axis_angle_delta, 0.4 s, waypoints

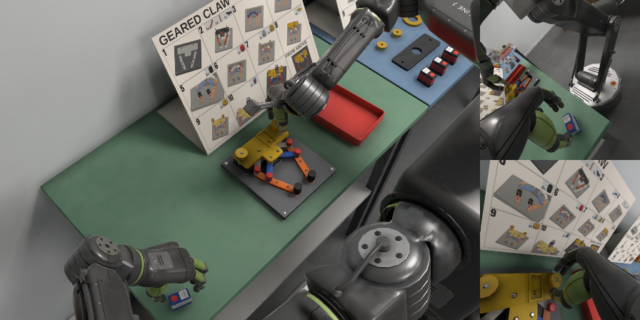R 449 -59 68, 0 -1 -100, 85 -52 0, 33, tips 15 23 124, 24 70 126, 6 70 125, -10 41 60, -22 41 54. L 306 362 62, -2 0 -100, 35 94 0, 50, tips 15 -14 124, 24 -79 125, 6 -79 125, -10 -40 66, -21 -39 60. Base. Camera 16 492 915, 40 -40 -82, -70 -71 0

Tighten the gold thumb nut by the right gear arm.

right position: 0.1 0.0 -0.1; rotation: 0.01 0.02 1.00 44.3; gripper: 3.2; thumb: 0.0 0.1 0.0; index: 0.0 0.1 0.0; middle: 0.0 0.0 0.0; ring: 0.0 -0.1 0.6; little: 0.1 -0.2 0.6
left position: 0.0 0.0 0.0; rotation: 0.29 -0.62 -0.73 0.1; gripper: 5.0; thumb: 0.0 0.0 0.0; index: 0.0 0.0 0.0; middle: 0.0 0.0 0.0; ring: 0.0 0.0 0.0; little: 0.0 0.0 0.0
base: 0.0 0.0 0.0
